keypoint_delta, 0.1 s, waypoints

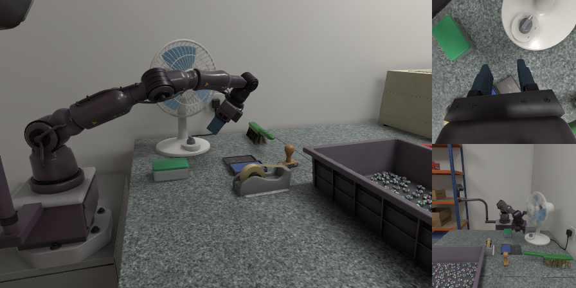R -5 240 907, -58 81 10, 17 0 98, 48. Camera 361, 0 32 95, 100 0 0

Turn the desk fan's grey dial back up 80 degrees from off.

R488509531471476520482477518
